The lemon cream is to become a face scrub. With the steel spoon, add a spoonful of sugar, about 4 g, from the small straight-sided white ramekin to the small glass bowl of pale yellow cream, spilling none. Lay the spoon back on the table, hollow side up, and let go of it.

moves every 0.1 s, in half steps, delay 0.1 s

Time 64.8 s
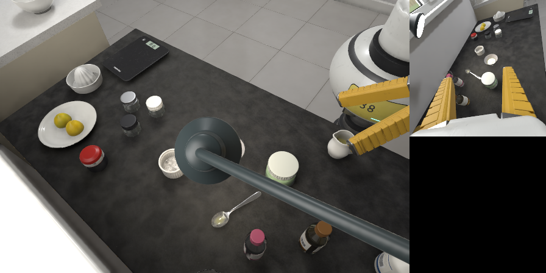C555 R556604327417556503519523595111e617485373

hold
R500504500e500504500
R500516500e500516500
R500532500e500532500
R500546500e499544492
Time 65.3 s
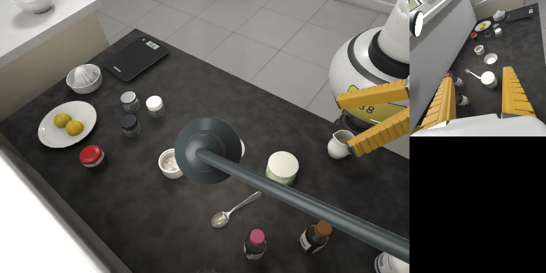C555 R556607327417556503519523595111e617486373

R500556500e498550479
R500550500e498546486
R500544500e499544498
R501542502e501542506
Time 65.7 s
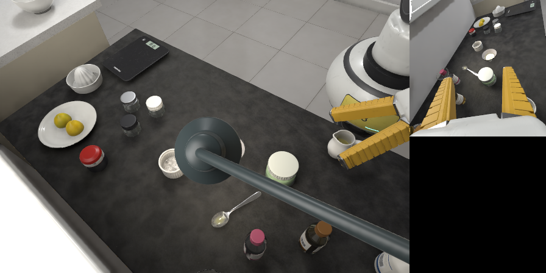C555 R556618327417556503519523595111e616496369

R500538500e500540504
R499544498e501542502
R500540500e500540500
R500530500e503534518
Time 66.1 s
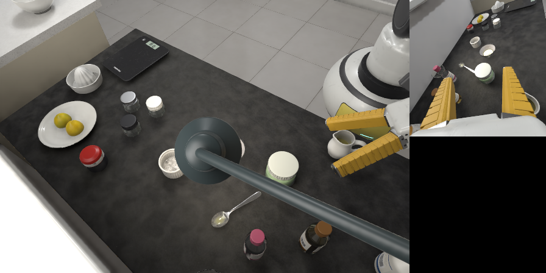C555 R556627327417556503519523595111e617505370

R500516500e504524529
R501504502e503510518
hold
hold
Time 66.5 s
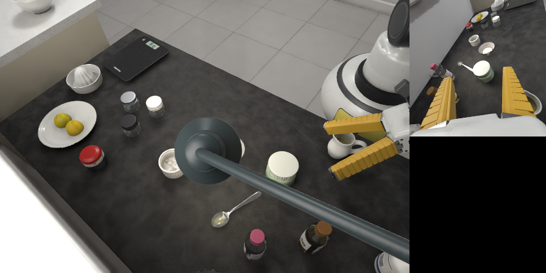C555 R556629327418556503519523595111e617510374

hold
R486494502501498497500
R467484504503498497500
R439470509504496494500
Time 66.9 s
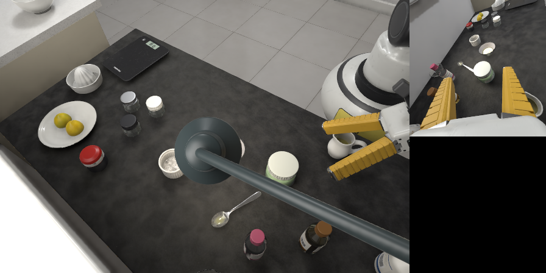C555 R553628327418558503519522596111e617509378

R414458509507492491500
R393458514508488488500
R381466517508488488500
R377484514509488490500
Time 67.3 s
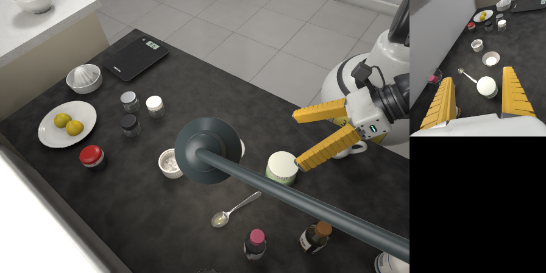C555 R535621330424565502515515598111e619507392

R374500515509486490500
R367510516509486490500
R367516516508486488500
R367522516508486488500
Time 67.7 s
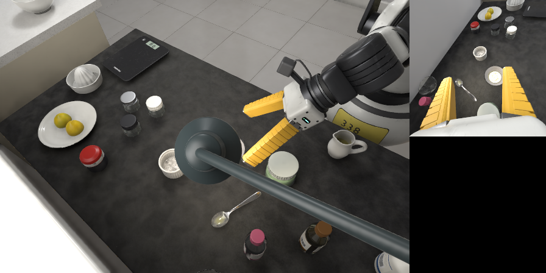C555 R508621333430572499507508599111e614508389

R376530515506486489500
R382544514506488489500
R386562514507488491500
R396576512507488491500
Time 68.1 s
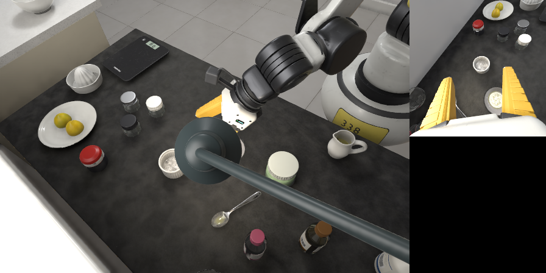C555 R482629336438578497498503600111e596512381

R411578510505490491500
R435572506502494495500
R456562504501496497500
R478540501
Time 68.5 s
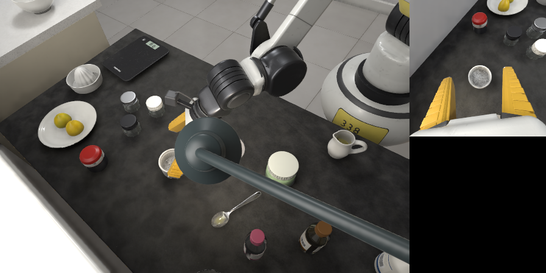C555 R464646338443582495492500600111e572524373

R492520501
hold
R500502500
hold
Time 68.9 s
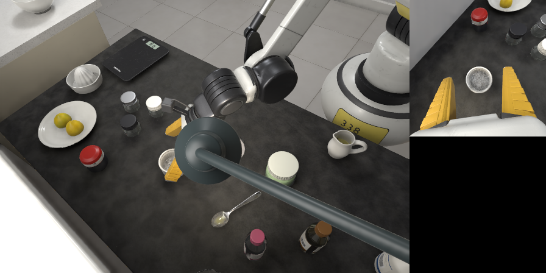C555 R463649338443582495491500600111e570526373

hold
R502508499
R502520499
R500532500
R498540501
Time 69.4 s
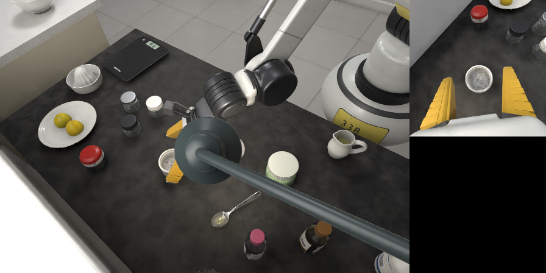C555 R464653338442582495491500600111e567528372

R497540499
R496534500
R496524500
R498514501
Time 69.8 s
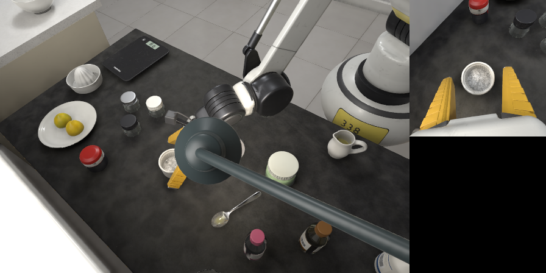C555 R463660338442582495491500600111e562532370

hold
R500500500
hold
hold
R500500500502500499460
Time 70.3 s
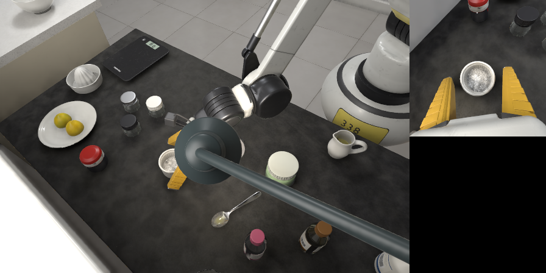C555 R463661338443582495491500600111e562533369

R500500500502500499460
R500500500500500500460
hold
hold
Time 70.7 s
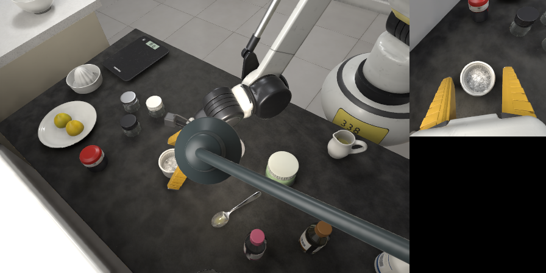C555 R463661338443582495491500600109e562533369

R500500500500500500461
hold
hold
hold
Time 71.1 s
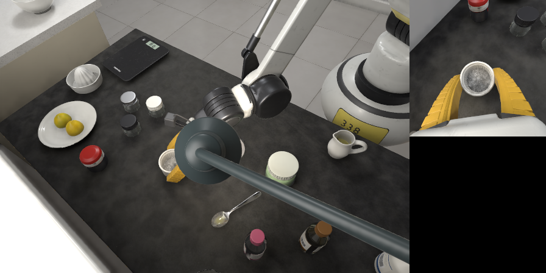C555 R463661338443582495491500600071e562533369

hold
hold
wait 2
R502490499
R500480500498502496500
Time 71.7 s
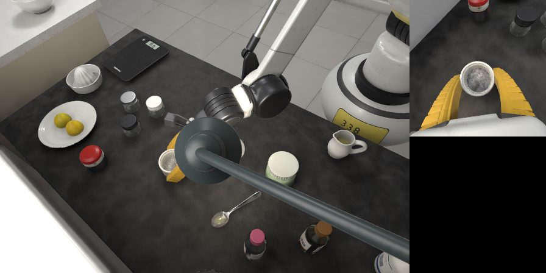C555 R463661338443582495491500600070e562533369

R500472500496508486500
R500470500492514475500
R500476500488524462500
R501482502484532453500
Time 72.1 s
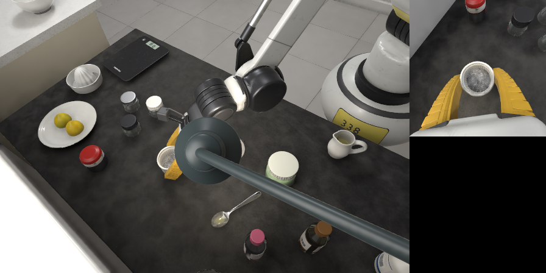C555 R463656338451587496497503600070e565530371

R498488501481534447500
R500490500477534447500
R501490502473536447500
R501492502469536448500
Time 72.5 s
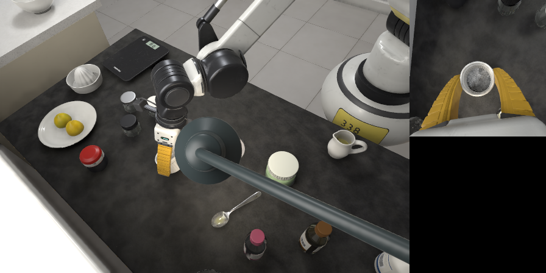C555 R463652338489599489529514595070e557535375

R500492500464534452500
R500492500460536452500
R501494502458536453500
R500494500456536458500
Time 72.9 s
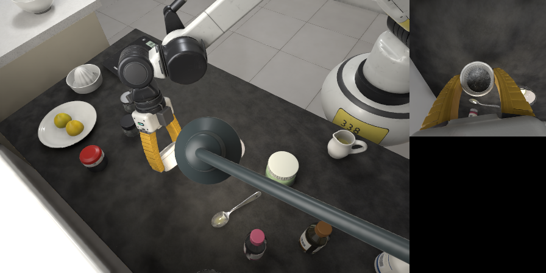C555 R463651338514593467554521581070e549542380

R500494500458532464500
R501494502460528467500
R500496500471518478500
R498498501483510486500
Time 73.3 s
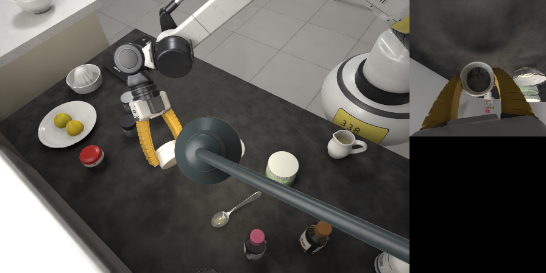C555 R464649338526573437577524559070e542551388

R500500500493504494500
hold
hold
hold
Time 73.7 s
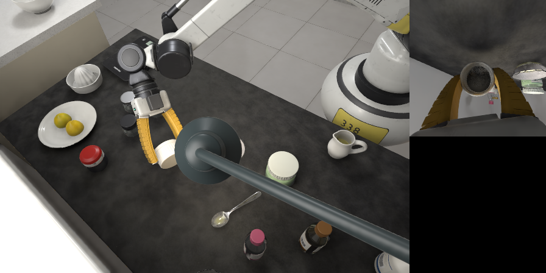C555 R463649338527567430581523554070e540554390

hold
hold
R498502501507496506500
R494502502516490513500
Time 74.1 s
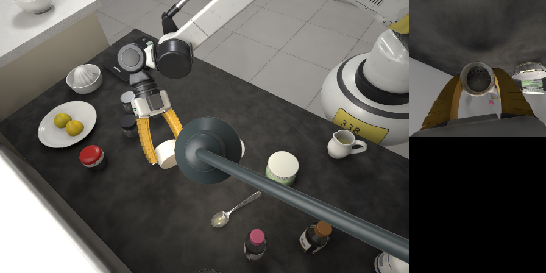C555 R463649338527567431581523554070e540554390

R493504503527482523500
R489506505537474530500
R487506506542468536500
R485506506542466543500
